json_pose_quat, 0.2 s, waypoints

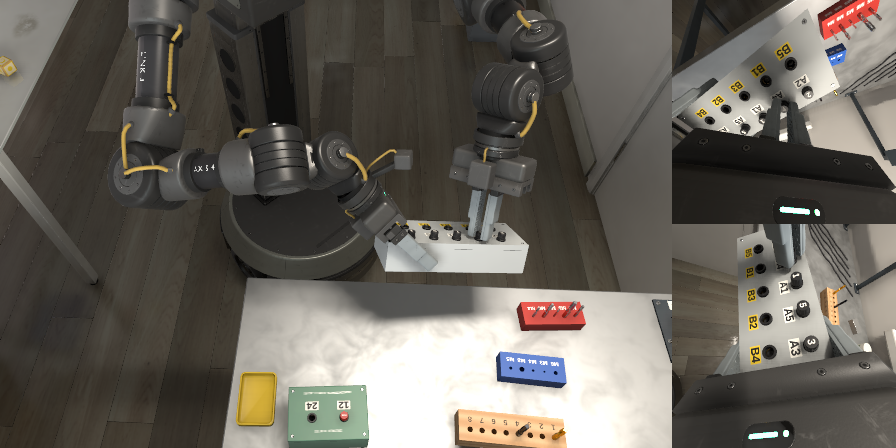R 626 -243 159, 71 30 -63, 69 -47 55, 90. L 681 -172 200, 36 -43 -83, 93 18 31, 11. Camera 868 -644 898, -41 38 -83, 68 74 0
{"right": {"position": [0.626, -0.243, 0.159], "rotation": [0.083, 0.747, 0.509, 0.421], "gripper": 0.090}, "left": {"position": [0.681, -0.172, 0.200], "rotation": [0.289, 0.638, 0.712, -0.043], "gripper": 0.011}}

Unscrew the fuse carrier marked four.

{"right": {"position": [0.626, -0.243, 0.160], "rotation": [0.084, 0.746, 0.508, 0.422], "gripper": 0.080}, "left": {"position": [0.681, -0.172, 0.201], "rotation": [0.266, 0.425, 0.856, -0.121], "gripper": 0.000}}
